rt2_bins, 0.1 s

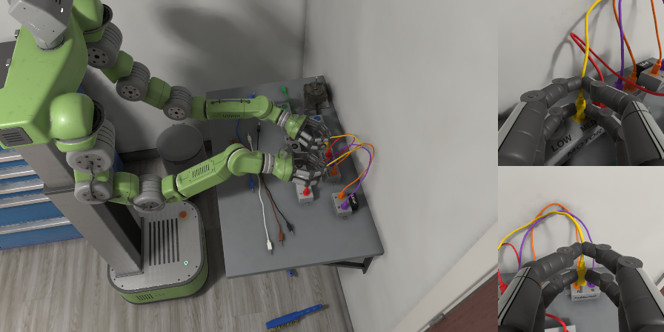R 691 -232 194, 96 -15 -24, -14 -99 9, 0, tips 18 -4 147, 18 7 147, -18 11 145, -18 -11 145. L 768 -31 67, 79 -58 -20, -59 -81 0, 0, tips 18 6 147, 18 -5 147, -18 -11 146, -18 11 146. Base. Camera 440 -899 1246, 3 56 -82, 99 -14 -6

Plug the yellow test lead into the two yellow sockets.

0 127 130 128 128 128 128 255 128 128 128 128 128 128 128 128 128 128 128 128 128 128 128 128 128 128 255 128 128 128 128 128 128 128 128 128 128 128 128 128 128 128
